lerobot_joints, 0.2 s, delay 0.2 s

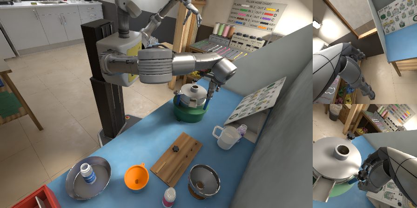R joints 104 60 -93 104 128 -45 -32, 621 -92 985, 1 0 -100, 11 99 0, 41, tips 14 22 134, 25 79 135, 6 79 135, -11 43 71. L joints -28 93 76 115 102 -98 25, 385 554 1197, 0 0 -100, -100 0 0, 104, tips 9 10 133, 25 -112 135, 7 -113 135, -11 -113 131. Torso joints 611. Base. Camera 501 -834 1464, -19 74 -65, 95 30 7
{"right_j1.pos": 104.2, "right_j2.pos": 60.3, "right_j3.pos": -93.0, "right_j4.pos": 104.3, "right_j5.pos": 128.3, "right_j6.pos": -45.4, "right_j7.pos": -32.0, "right_grip.pos": 39, "right_thumb_x.pos": 13.9, "right_thumb_y.pos": 22.2, "right_thumb_z.pos": 133.8, "right_index_x.pos": 25.4, "right_index_y.pos": 79.1, "right_index_z.pos": 135.1, "right_middle_x.pos": 6.3, "right_middle_y.pos": 78.8, "right_middle_z.pos": 135.3, "right_ring_x.pos": -10.6, "right_ring_y.pos": 43.5, "right_ring_z.pos": 70.9, "left_j1.pos": -27.7, "left_j2.pos": 93.2, "left_j3.pos": 76.3, "left_j4.pos": 115.2, "left_j5.pos": 102.4, "left_j6.pos": -98.0, "left_j7.pos": 24.6, "left_grip.pos": 100, "left_thumb_x.pos": 8.8, "left_thumb_y.pos": 9.9, "left_thumb_z.pos": 133.1, "left_index_x.pos": 24.9, "left_index_y.pos": -112.4, "left_index_z.pos": 134.9, "left_middle_x.pos": 6.5, "left_middle_y.pos": -112.6, "left_middle_z.pos": 135.3, "left_ring_x.pos": -11.3, "left_ring_y.pos": -113.3, "left_ring_z.pos": 131.3, "t1.pos": 611.3, "forward.pos": 0.0, "left.pos": 0.0, "turn_left.pos": 0.0}

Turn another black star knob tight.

{"right_j1.pos": 95.2, "right_j2.pos": 50.0, "right_j3.pos": -77.5, "right_j4.pos": 84.7, "right_j5.pos": 138.3, "right_j6.pos": -79.1, "right_j7.pos": -72.8, "right_grip.pos": 39, "right_thumb_x.pos": 14.0, "right_thumb_y.pos": 22.7, "right_thumb_z.pos": 133.8, "right_index_x.pos": 25.9, "right_index_y.pos": 78.9, "right_index_z.pos": 135.1, "right_middle_x.pos": 6.4, "right_middle_y.pos": 78.0, "right_middle_z.pos": 135.3, "right_ring_x.pos": -10.6, "right_ring_y.pos": 43.4, "right_ring_z.pos": 70.3, "left_j1.pos": -27.7, "left_j2.pos": 93.1, "left_j3.pos": 76.4, "left_j4.pos": 115.3, "left_j5.pos": 102.5, "left_j6.pos": -98.1, "left_j7.pos": 24.6, "left_grip.pos": 100, "left_thumb_x.pos": 8.8, "left_thumb_y.pos": 9.9, "left_thumb_z.pos": 133.1, "left_index_x.pos": 24.9, "left_index_y.pos": -112.4, "left_index_z.pos": 134.9, "left_middle_x.pos": 6.5, "left_middle_y.pos": -112.6, "left_middle_z.pos": 135.3, "left_ring_x.pos": -11.3, "left_ring_y.pos": -113.3, "left_ring_z.pos": 131.3, "t1.pos": 611.7, "forward.pos": 0.0, "left.pos": 0.0, "turn_left.pos": 0.0}
